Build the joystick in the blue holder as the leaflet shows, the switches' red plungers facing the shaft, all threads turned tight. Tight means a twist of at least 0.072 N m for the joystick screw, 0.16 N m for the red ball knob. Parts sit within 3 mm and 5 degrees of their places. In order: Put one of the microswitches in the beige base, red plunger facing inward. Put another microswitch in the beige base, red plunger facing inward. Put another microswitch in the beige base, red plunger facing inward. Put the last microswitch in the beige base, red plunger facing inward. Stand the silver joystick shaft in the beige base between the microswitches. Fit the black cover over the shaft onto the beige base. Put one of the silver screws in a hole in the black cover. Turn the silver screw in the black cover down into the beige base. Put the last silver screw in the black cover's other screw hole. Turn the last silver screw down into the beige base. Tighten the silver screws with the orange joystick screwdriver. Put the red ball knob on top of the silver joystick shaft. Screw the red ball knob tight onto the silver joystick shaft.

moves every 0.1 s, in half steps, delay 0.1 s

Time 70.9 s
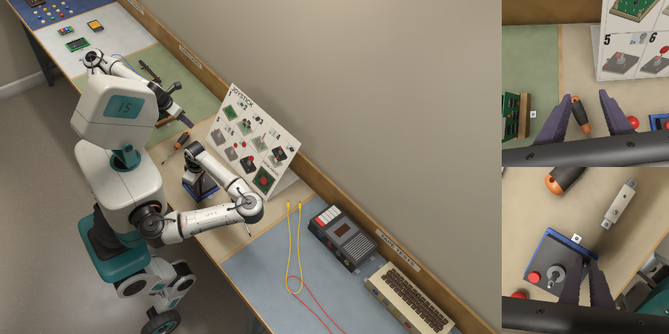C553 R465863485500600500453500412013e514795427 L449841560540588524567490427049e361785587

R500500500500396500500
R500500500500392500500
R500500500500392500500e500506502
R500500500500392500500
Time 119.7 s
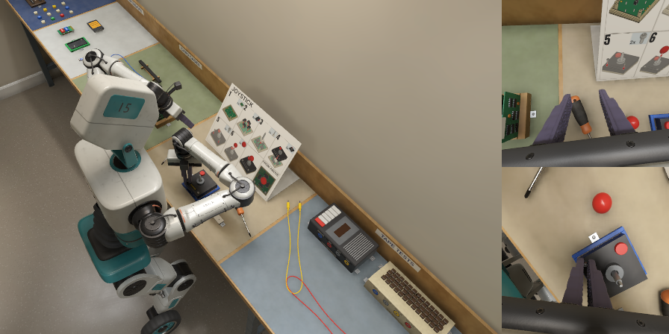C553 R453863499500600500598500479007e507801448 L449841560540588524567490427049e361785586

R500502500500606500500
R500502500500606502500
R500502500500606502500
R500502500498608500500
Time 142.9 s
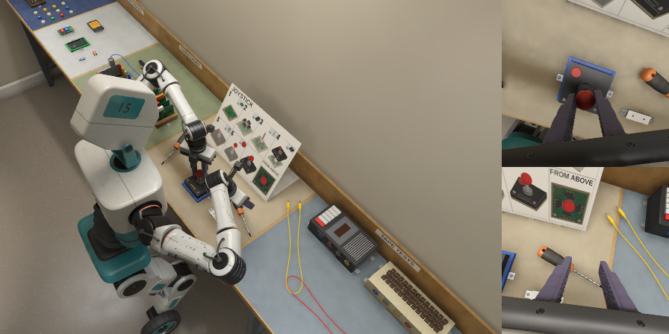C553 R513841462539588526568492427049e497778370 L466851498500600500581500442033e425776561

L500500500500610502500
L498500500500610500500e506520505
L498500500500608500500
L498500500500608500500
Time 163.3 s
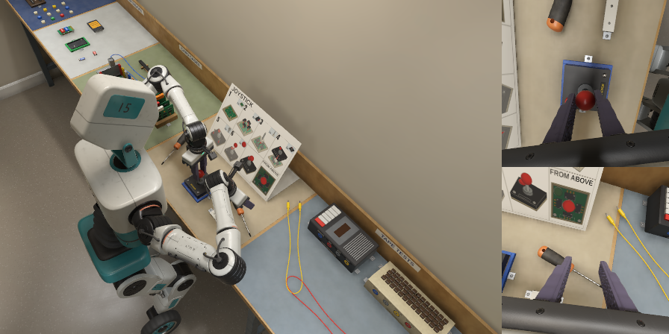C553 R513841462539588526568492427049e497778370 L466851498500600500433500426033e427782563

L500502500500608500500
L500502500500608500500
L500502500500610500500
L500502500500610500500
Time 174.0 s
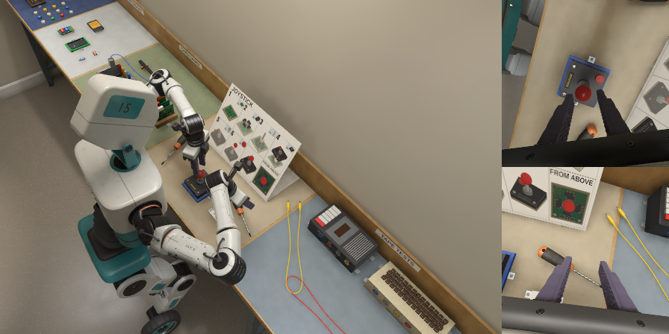C553 R513841462539588526568492427049e497778370 L466839500506600502527497596042e426785564

L488462553498428478500
R500500500 L486474567494426478500
L482484576492426477500
L481492582490428477500
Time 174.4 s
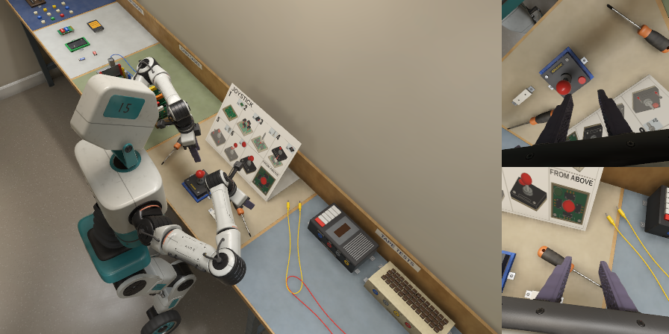C553 R513841462539588526568492427049e497778370 L463833512520598505479499598045e416781572

L479502582486428475503
L481510580484428475500
L484518572482432475500e411522538
L487528559480434476500
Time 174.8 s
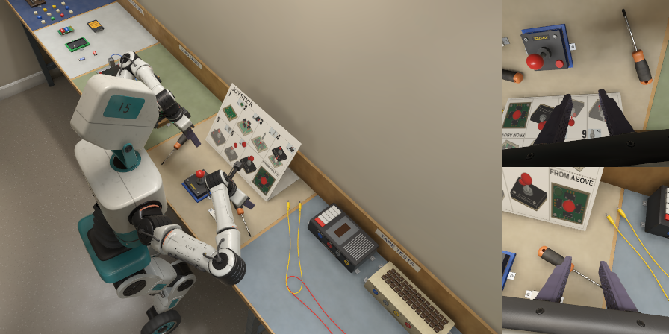C553 R513841462539588526568492427049e497778370 L458834531536593510429520567048e391785585

L491532541482444477500
L496532522485458483500
L499522508491474489500
L500510502
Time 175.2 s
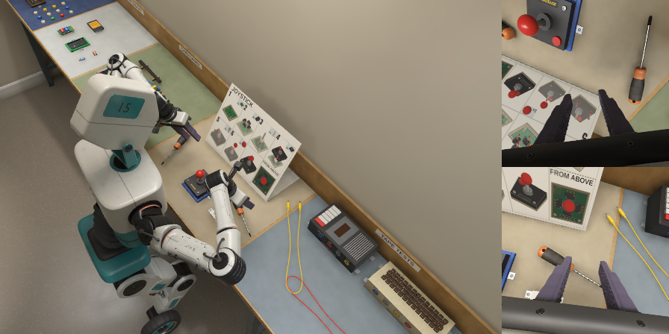C553 R513841462539588526568492427049e497778370 L457840537544589513416537539048e383790588

hold
hold
hold
L500500500498500500500
hold
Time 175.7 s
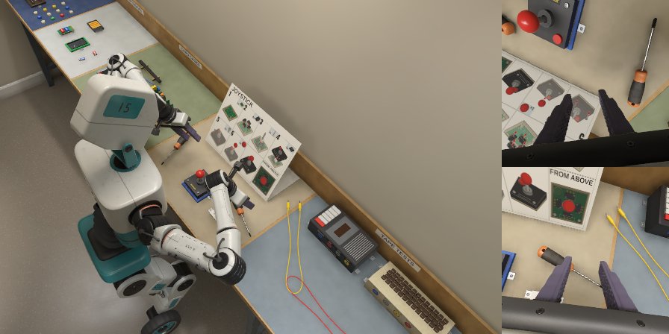C553 R513841462539588526568492427049e497778370 L457841537545588513415537538048e382791588

L500500500500500500500
hold
hold
hold
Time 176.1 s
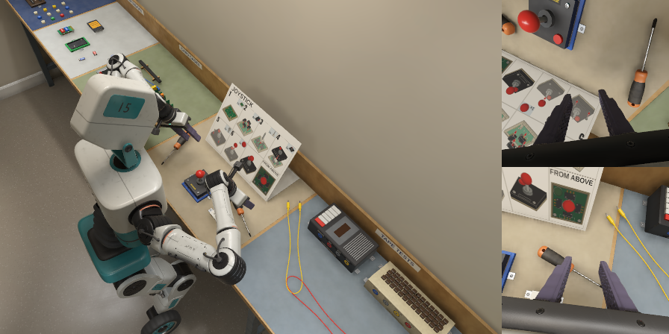C553 R513841462539588526568492427049e497778370 L457841537545588513415538537048e382791588

hold
hold
hold
hold
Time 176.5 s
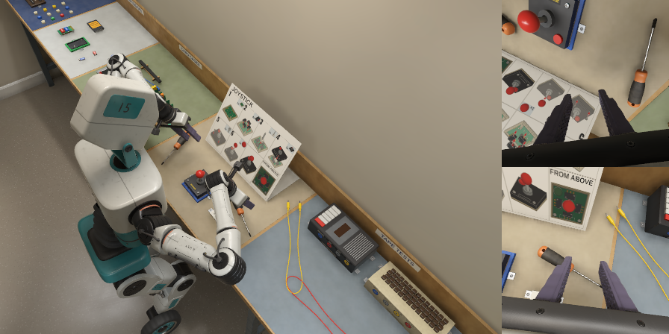C553 R513841462539588526568492427049e497778370 L457841537545588513415538537048e382791588

hold
hold
hold
hold
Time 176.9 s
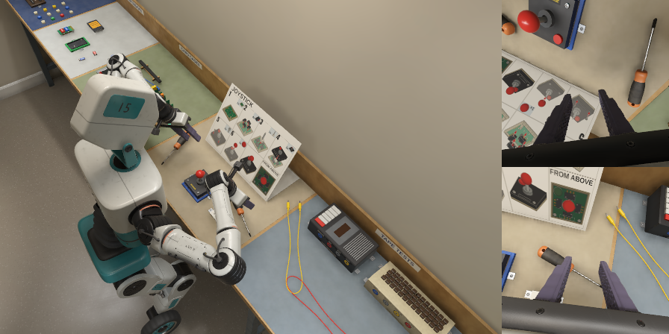C553 R513841462539588526568492427049e497778370 L457841537545588513415538538048e382791588

done
